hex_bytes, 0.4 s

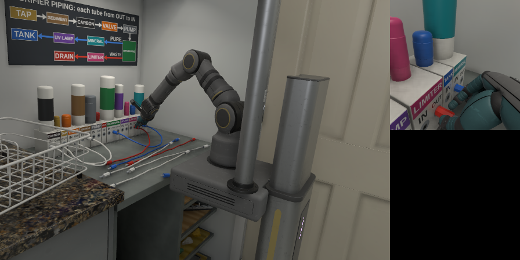R -246 390 1452, -59 76 27, 42 0 91, 6, tips 14 27 104, 13 54 105, 5 38 52. Base. Camera 447, 2 26 97, 100 -9 0

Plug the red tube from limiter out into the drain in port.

7BE58E5D29489865CBDE77F27DA8108008008008007F184F800800800
